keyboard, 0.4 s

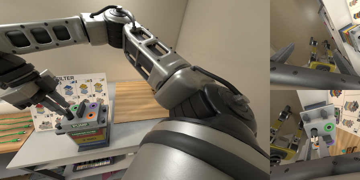R -245 239 205, 29 96 4, -17 1 99, 21. L -365 88 -42, 0 100 0, 59 0 81, 110. Base. Head -54 38. Camera 505, 0 61 79, 100 0 0

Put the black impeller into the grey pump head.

R> a2 f11 w1 e2 x6
